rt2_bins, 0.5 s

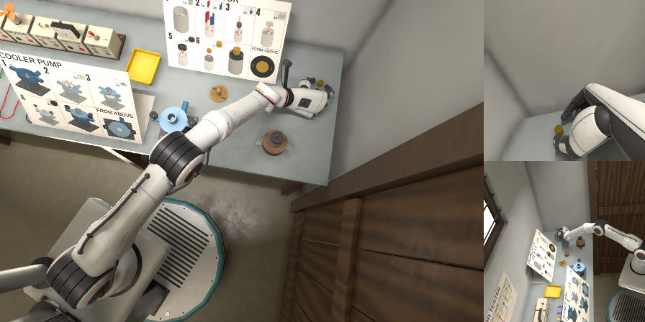R 952 -230 34, 76 4 -65, 5 -100 0, 20, tips 21 37 177, 23 95 178, 7 62 106, -14 57 94, -30 55 85. Camera 349 -257 1114, 18 11 -98, 53 -85 1

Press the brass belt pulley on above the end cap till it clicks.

0 135 127 122 128 128 128 218 128 128 128 129 129 128 127 128 128 128 128 128 128 128 128
